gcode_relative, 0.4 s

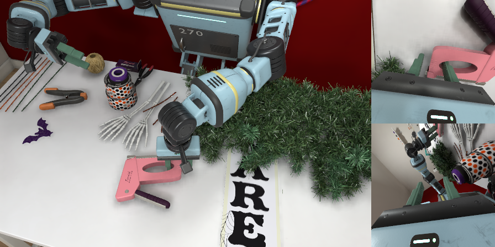R 493 -283 205, 11 97 -20, -36 -15 -92, 50. L 659 57 18, 0 0 -100, 29 -96 0, 46. Camera 1084 197 762, -61 -17 -77, -27 96 0

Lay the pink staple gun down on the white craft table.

T2 G91 G1 X1.4 Y-2.5 Z-5.2 A0.0 B0.0 C0.0 S45.9
